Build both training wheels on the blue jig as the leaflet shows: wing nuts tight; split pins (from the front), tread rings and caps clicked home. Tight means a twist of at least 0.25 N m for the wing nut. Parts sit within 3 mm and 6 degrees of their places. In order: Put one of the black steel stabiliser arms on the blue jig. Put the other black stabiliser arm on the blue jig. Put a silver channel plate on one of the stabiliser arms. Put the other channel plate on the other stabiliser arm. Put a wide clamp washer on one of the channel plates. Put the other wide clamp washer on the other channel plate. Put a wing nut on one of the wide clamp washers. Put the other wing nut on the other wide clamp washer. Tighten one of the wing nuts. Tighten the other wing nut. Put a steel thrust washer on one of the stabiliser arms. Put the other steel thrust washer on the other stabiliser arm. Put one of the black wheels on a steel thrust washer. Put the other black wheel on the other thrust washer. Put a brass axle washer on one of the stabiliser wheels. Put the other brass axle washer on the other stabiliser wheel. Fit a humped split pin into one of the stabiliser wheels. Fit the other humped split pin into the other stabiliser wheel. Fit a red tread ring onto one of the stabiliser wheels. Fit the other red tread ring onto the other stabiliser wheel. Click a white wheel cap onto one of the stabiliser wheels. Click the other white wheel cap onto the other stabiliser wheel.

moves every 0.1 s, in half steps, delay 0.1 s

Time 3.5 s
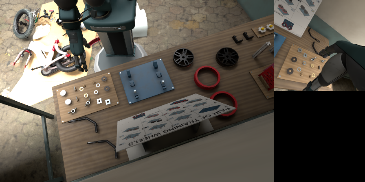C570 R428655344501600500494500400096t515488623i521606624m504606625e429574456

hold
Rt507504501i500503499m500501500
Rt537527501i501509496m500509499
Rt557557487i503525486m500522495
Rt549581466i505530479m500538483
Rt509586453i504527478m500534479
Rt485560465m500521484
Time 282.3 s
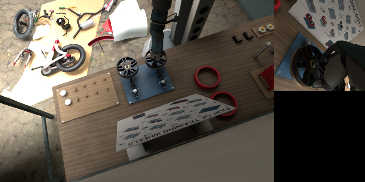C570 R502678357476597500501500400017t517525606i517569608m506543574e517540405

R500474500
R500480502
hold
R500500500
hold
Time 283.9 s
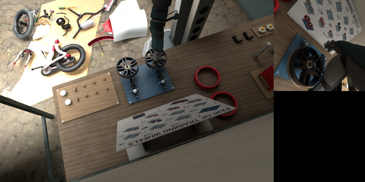C570 R503675357476597500501500400096t515464608i521630607m504630609e518537407

R570512477499496490500i500496504m500495504
R589514470498494488500t500503503i500497503
R593514470498494488500t500501500i500498501
R593514472498494488500t500509505i500493503m500495502
R595516472500494488500t500501501i500499501m500499500
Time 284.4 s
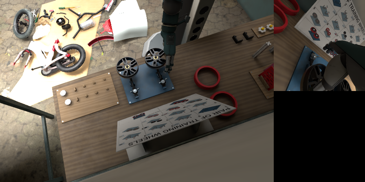C570 R519678351484599498504499400096t515469612i521623612m504624614e526540403

R597516469500494488500t500505503i500496503m500498501
R597516469500494488500t500496498i500503500m500502500
R595514472500496488500t500497498i500502499
R595514472500496488500
R595514470500496488500
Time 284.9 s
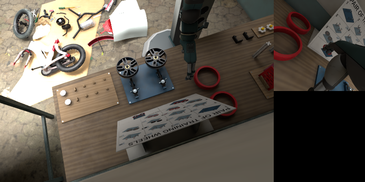C570 R543682343494600499509499400096t515472613i521622614m504623615e539545399

R595514472502496488500
R595514472502498488500
R589514472503498490500
R558508482
R524502495499500496500
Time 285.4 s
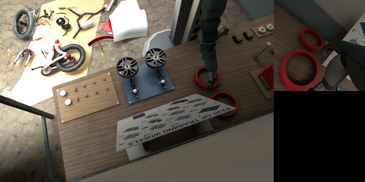C570 R567686335504600501511500401096t515470612i521623613m504623615e552552397

hold
hold
hold
hold
R504528503499490506500
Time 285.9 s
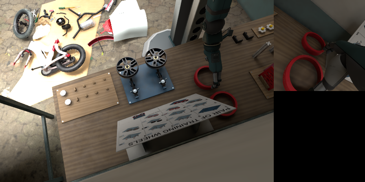C570 R570686334506600500511500401096t515470612i521623613m504623615e553553397

R509554505498480512500
R509562505498482512500
R504550501499490506500
R502540502
R500532502
